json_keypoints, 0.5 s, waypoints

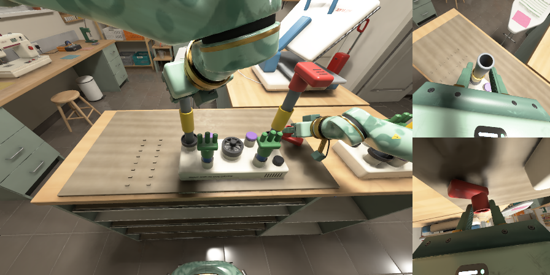R 548 -346 61, 71 9 -70, -10 99 2, 36. L 465 38 264, 63 36 -69, 50 -87 0, 38. Base. Camera 164 -3 430, 69 -2 -72, -3 -100 0
{"right": {"points": [463.3, -356.1, 145.4, 550.8, -373.4, 60.3, 545.1, -317.7, 61.7]}, "left": {"points": [389.3, -5.3, 345.9, 479.5, 13.0, 263.6, 450.7, 63.3, 263.6]}, "base": [0.0, 0.0, 0.000]}

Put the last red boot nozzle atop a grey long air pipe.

{"right": {"points": [465.7, -356.0, 245.1, 548.2, -367.9, 155.2, 550.1, -318.7, 164.5]}, "left": {"points": [380.9, -10.4, 355.8, 471.1, 8.0, 273.6, 442.2, 58.3, 273.6]}, "base": [-0.1, 0.1, 0.000]}
